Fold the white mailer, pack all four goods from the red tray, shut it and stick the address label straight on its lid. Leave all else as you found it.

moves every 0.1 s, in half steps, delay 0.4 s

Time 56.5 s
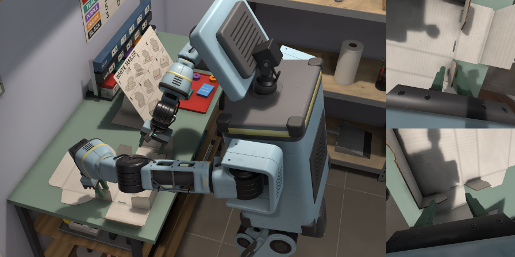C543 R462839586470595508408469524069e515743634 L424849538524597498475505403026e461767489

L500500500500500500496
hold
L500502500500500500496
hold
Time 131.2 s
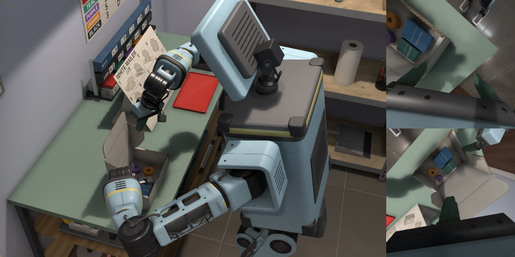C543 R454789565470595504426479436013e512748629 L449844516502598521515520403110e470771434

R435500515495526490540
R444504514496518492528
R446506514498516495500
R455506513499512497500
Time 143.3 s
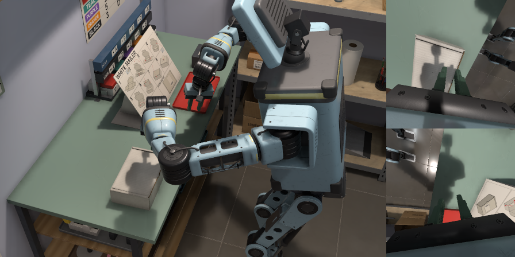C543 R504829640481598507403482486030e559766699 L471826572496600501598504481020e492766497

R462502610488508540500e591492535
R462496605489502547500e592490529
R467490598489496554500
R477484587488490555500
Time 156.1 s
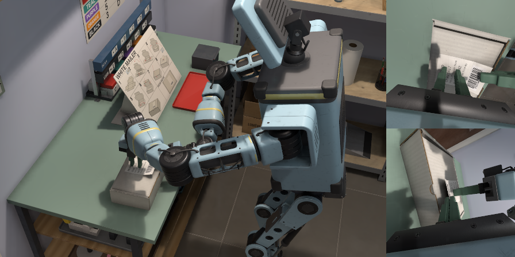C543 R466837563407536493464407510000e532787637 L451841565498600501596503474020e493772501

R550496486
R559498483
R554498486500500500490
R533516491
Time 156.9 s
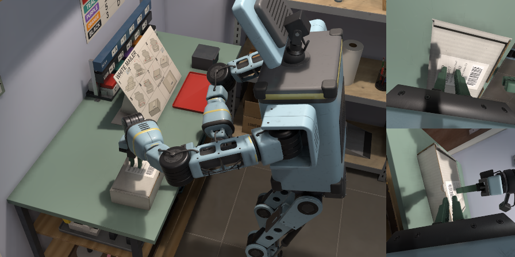C543 R480837560407536494464407510000e533790635 L451841565497600501596503473020e493772501

R495506502
hold
hold
L503508499
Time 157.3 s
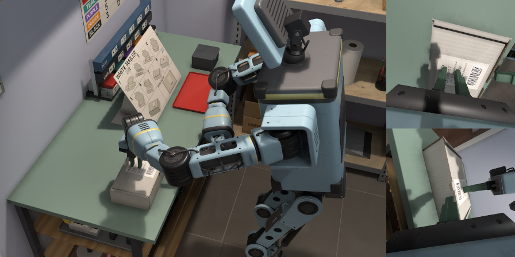C543 R477843560407536494464407510000e535792634 L451841565497600501596503473020e493772501

L512510496
L526510492
L536512490
L538512488
L539510486
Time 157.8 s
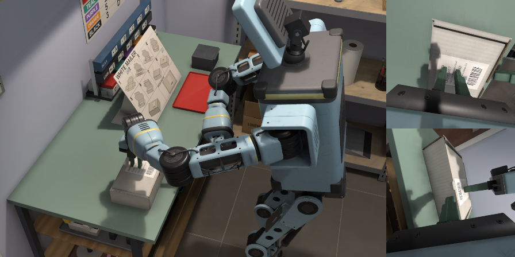C543 R477843560407536494464407510000e535792634 L452841565497600501596503474019e493772501

L539512486
L538512488
L538514488
L526514492
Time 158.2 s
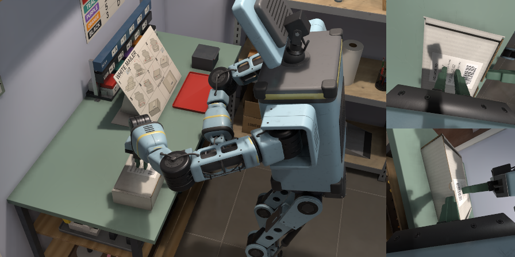C543 R478843560407536494464407510000e535792634 L458841563496600501596504474019e494773495

hold
L510512495
hold
R498500499 L508506495
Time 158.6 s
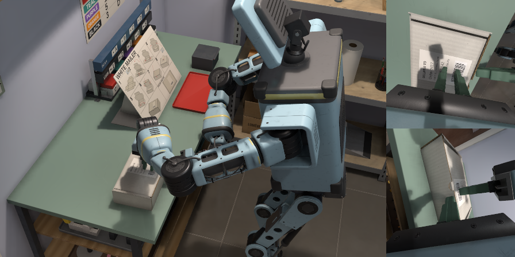C543 R478843560407536494464407510000e535792634 L464842562496600501596504474018e495773492

R515490499 L506474494
R532480499500500500540 L504438489499500497540
R537468505500500500540 L496424469500500500540
R530462511500500500540 L498440442
R521456514500500500531 L495454426
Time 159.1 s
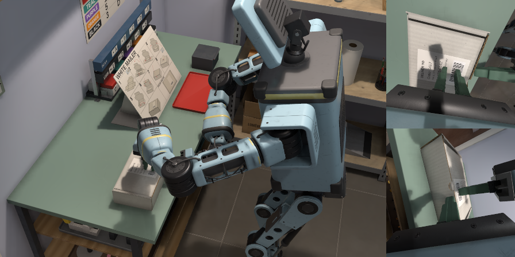C543 R478843560407536494464407510000e535792634 L464842562497600501596504474019e495773491

R516454514 L493462419
R515454516 L494466417
R515454516 L496466416
R515454516e486464514 L494464417
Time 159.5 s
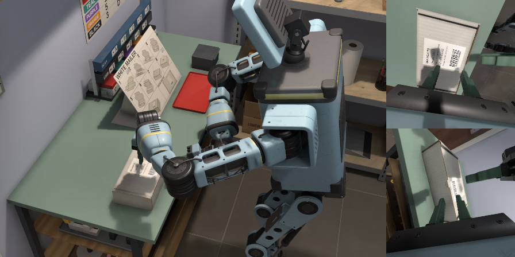C543 R485836562407536493464407510041e533789639 L464827552497600501596503474060e497765480

R515458516e482452508 L496468424
R509474510e489468502 L496482452
Re496490499 L500494483
hold
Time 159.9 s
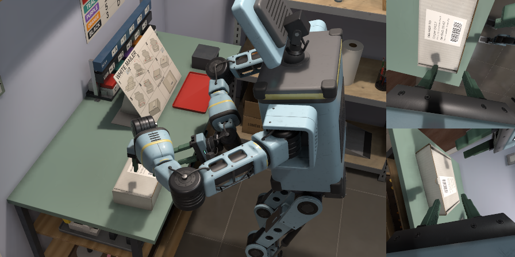C543 R488827565407536493463407510050e532785642 L463820536497600501596503474060e502762469

L499500502
hold
hold
hold
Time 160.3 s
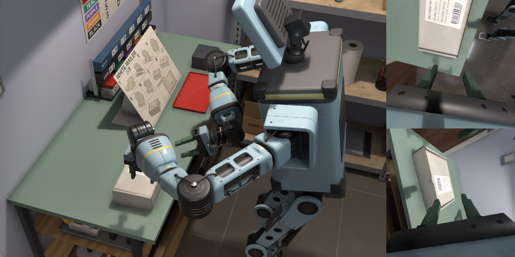C543 R491821567407536494463407510050e530779644 L463815525497600501596503473060e507759462

hold
hold
hold
hold
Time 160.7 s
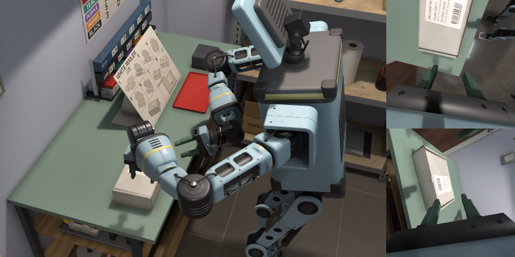C543 R491821567407536494464407510050e530779643 L462815526497600501596503474060e507759462

hold
hold
hold
hold
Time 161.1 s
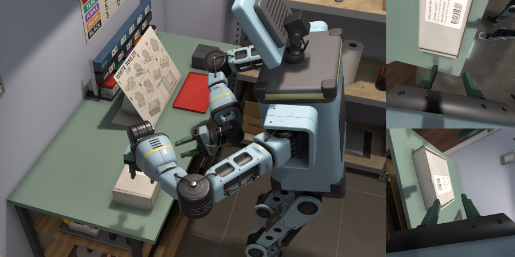C543 R491821567407536494464407510050e530779643 L462815526497600501596503474060e507759462

done
